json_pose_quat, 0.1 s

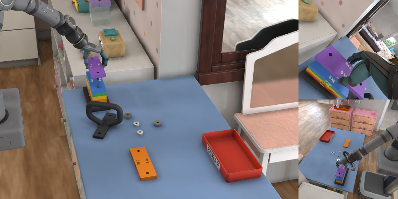R 480 272 162, 0 -1 -100, 100 -1 0, 49, tips 12 9 105, 21 71 105, 5 71 105. Base. Camera 202 -1485 1081, 24 82 -52, 96 -27 2
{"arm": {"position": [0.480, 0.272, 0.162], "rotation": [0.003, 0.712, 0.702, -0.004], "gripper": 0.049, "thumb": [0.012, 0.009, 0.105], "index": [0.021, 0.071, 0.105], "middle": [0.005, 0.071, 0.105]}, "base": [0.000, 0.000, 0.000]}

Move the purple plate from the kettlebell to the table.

{"arm": {"position": [0.485, 0.269, 0.185], "gripper": 0.034, "thumb": [0.018, 0.059, 0.083], "index": [0.018, 0.043, 0.099], "middle": [0.004, 0.046, 0.098]}}
